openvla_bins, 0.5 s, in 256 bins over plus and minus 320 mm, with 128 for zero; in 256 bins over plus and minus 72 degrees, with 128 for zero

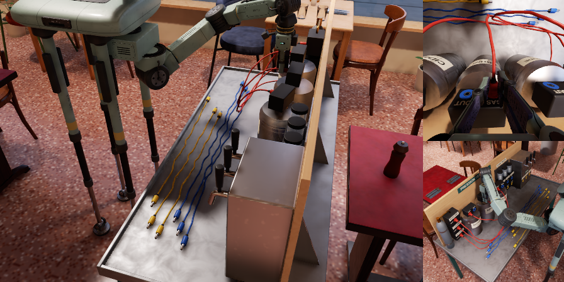R 275 -287 1425, 5 76 65, 31 -63 71, 15. Base. Camera 922, 0 -79 -62

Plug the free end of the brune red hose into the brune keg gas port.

121 127 132 128 125 124 0 128 128 128
